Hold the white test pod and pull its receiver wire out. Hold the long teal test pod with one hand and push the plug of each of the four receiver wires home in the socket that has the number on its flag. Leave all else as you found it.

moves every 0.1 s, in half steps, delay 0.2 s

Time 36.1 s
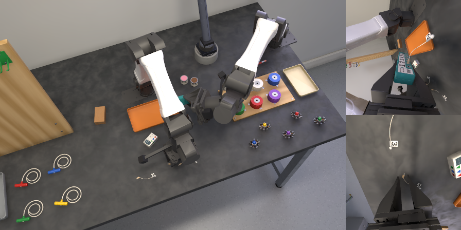C560 R481764350500600502442499582021 L494728396411542518533586462029

R497494494
R497498494
R497504497
R497510500499500501500
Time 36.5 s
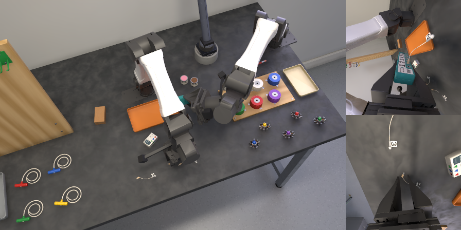C560 R481763349500600502443499582021 L494728396411542518533586462029

R496514504501500501500
R494512505504500502500
R497512506
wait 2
R498508504503500500500
R499504501501500499495
R499504501
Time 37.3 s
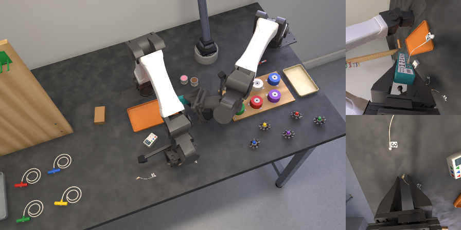C560 R481764349500600501443499582021 L494728396411542518533586462029

R499504501500500500495
hold
R499504501501500499497
R500506503
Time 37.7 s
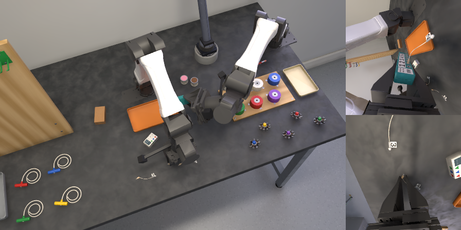C560 R481764350500600501443499582012 L494728396411542518533586462029

R501508504503500500500
R500508503503500500500
hold
hold
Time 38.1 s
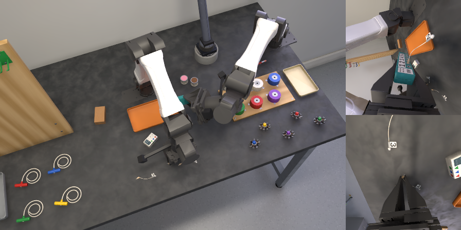C560 R481764350500600502443499582008 L494728396411542518533586462029

R500508503503500500503
R500508503503500500503
R501508504503500500503
R500508503504500499503
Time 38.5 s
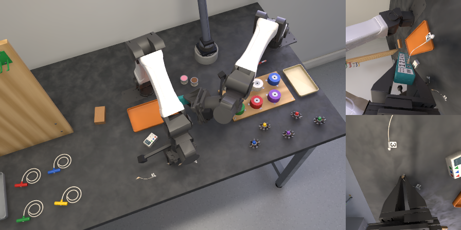C560 R481764350500600502443499582008 L494728396411542518533586462029

R497508503504500499503
R500508503503500500503
R501508501501500499497
hold
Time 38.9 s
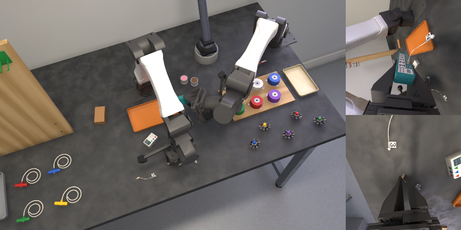C560 R481764350500600502443498582011 L494728396411542518533586462029

R501508504503500500497
hold
hold
hold
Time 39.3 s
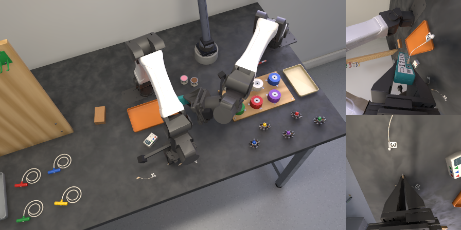C560 R481764350500600502443499582004 L494728396411542518533586462029

R500508503
R500508503503500500504
hold
hold
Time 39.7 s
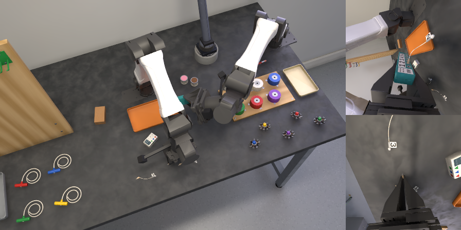C560 R481764350500600502443499582004 L494728396411542518533586462029

hold
hold
R501488501501500499500
R500464500
R500430503499494496500
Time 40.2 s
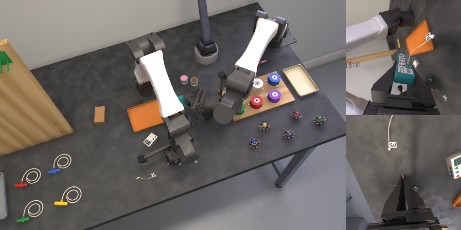C560 R481764350500600502443499582004 L494728396411542518533586462029

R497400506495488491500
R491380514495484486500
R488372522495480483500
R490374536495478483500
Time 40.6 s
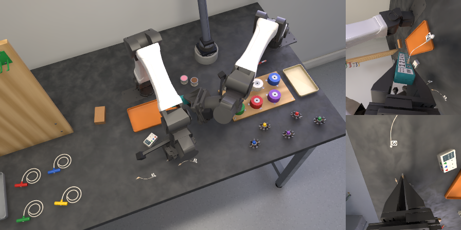C560 R480754351502600502440499580004 L494728396411542518533586462029

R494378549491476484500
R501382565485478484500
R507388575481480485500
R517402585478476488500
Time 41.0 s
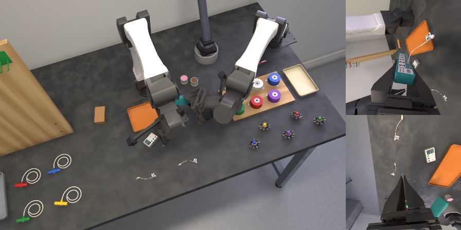C560 R479731356513599499430510571004 L494728396411542518533586462029

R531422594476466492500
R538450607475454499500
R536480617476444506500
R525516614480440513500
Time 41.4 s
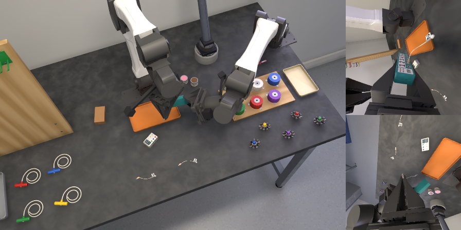C560 R482713371522597488421525556004 L494728396411542518533586462029

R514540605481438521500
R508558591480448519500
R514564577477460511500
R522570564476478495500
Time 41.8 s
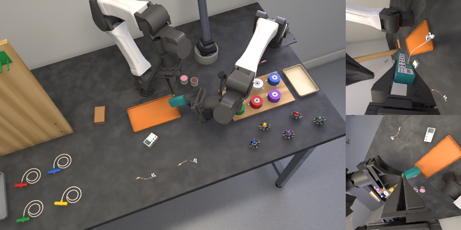C560 R488713392522596482405525518004 L494728396411542518533586462029

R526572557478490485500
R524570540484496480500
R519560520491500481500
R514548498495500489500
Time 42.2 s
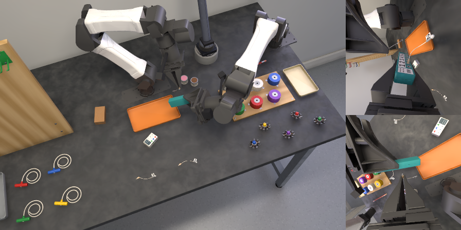C560 R493725405526593473404526496004 L494728396411542518533586462029

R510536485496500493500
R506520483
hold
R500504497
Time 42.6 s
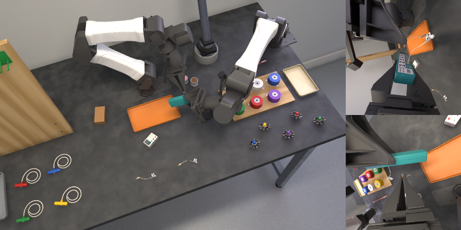C560 R496735406535588469406535494004 L494728396411542518533586462029

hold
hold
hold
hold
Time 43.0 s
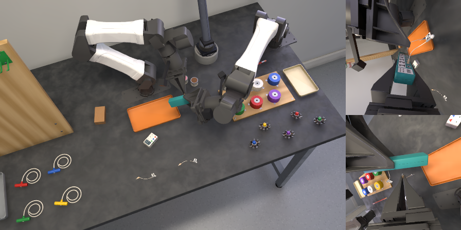C560 R496736405535588468406535494004 L494728396411542518533586462029

hold
hold
R502498493
R503496486501500499500
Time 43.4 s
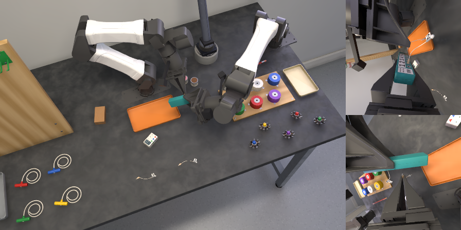C560 R496736405535588468406535494004 L494728396411542518533586462029

R505492482
R508488479
R508484479502500496500
R506486480
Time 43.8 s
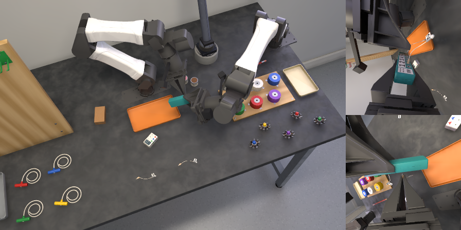C560 R496736403534589469406534494004 L494728396411542518533586462029

R505490487
hold
L496494501500502503500
hold
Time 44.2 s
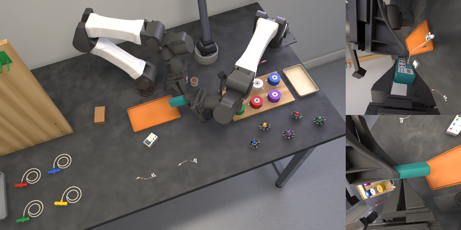C560 R497734400535589470406535495004 L494728396411542518533586462029

L497494503
hold
hold
R500494492496502498500 L497496508504504502500
